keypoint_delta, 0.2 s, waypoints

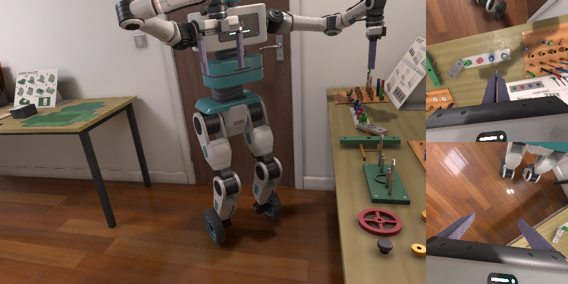R 15 188 1109, 0 100 0, 91 0 42, 128. L 654 306 1367, 0 100 0, 34 0 94, 4. Base. Camera 1264, -5 39 92, 99 13 0

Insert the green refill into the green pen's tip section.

R500500500500500500500500500 L450511418499499495502499504 B500500500
